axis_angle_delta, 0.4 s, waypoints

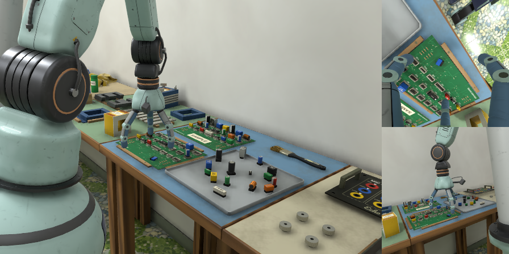R 253 216 65, 0 -1 -100, -55 84 -1, 130, tips 0 -72 147, 64 37 147, -64 37 147. Base. Camera -108 -641 411, 48 82 -31, 87 -49 3

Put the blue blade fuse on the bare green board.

position: 0.4 -0.5 -0.3; rotation: -0.42 -0.56 -0.72 0.7; gripper: 10.2; thumb: 0.0 0.9 -0.1; index: -1.6 -0.9 -0.1; middle: 1.6 -0.9 0.0
